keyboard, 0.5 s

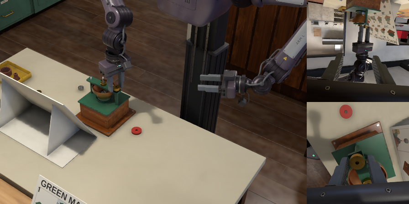R -109 1022 1335, 0 100 0, -79 0 -62, 35. L 206 972 1303, -97 12 21, -21 0 -98, 53. Base. Camera 1200, 2 63 77, 100 -3 0

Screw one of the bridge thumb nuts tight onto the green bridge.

R> q54 x19
